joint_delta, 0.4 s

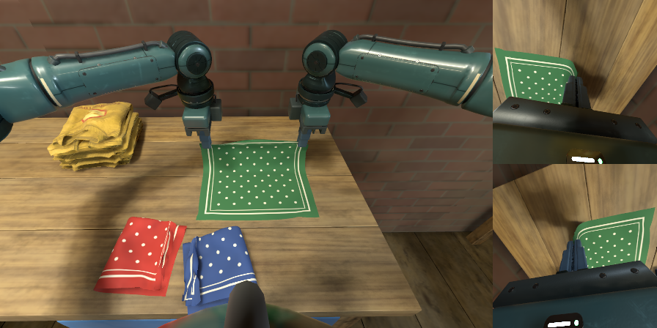R joints 99 29 -96 83 91 -85 -37, 554 -136 908, 15 -1 -99, -99 -1 -15, 2. L joints 97 25 -92 83 88 -87 -32, 547 97 909, 16 0 -99, 99 0 16, 2. Torso joints 294. Base. Head 0 42. Camera 113 0 1228, 74 0 -67, 0 -100 0

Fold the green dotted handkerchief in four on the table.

R528547512613484492568498 L526540513612488488572498 B500500500 E500501
